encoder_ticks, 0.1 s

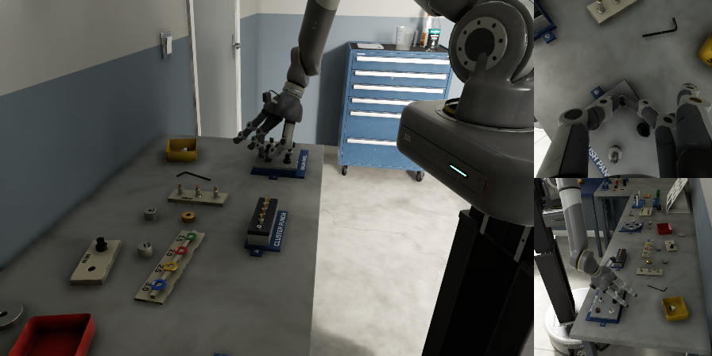R joints 73 56 -10 91 31 62 -72, 286 -526 57, 44 21 -87, 49 -87 4, 7, tips 0 -17 175, 30 102 174, 0 14 178, -30 96 176. Torso joints 883. Camera 508 483 483, -19 -88 -44, -98 21 2
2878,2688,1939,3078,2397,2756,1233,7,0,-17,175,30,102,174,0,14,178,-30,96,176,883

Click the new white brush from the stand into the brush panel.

2877,2686,1937,3077,2394,2759,1235,0,0,-9,172,30,106,171,0,1,172,-30,95,176,883
